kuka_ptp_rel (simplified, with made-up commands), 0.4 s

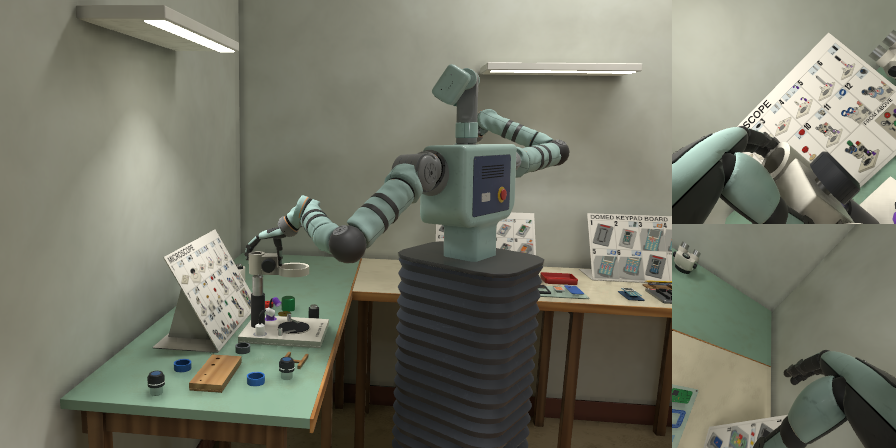R joints -52 85 78 117 126 -89 36, 304 -476 482, 0 0 -100, 100 7 0, 81, tips 13 -10 103, 18 89 104, 3 90 105. L joints -3 59 -2 124 45 -93 94, 409 439 231, 19 8 -98, -79 -58 -20, 81, tips 13 10 103, 19 -90 103, 4 -86 107. Torso joints 336. Base. Camera -843 1513 631, 66 -73 -17, -74 -67 2

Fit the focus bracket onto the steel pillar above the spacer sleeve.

L: PTP_REL {A1 -0.36, A2 -1.20, A3 -1.06, A4 -0.06, A5 -2.76, A6 0.51, A7 0.64}
L: GRIP(69.7)
L: SET_thumb({thumb_x 1.4, thumb_y 0.3, thumb_z 0.9})
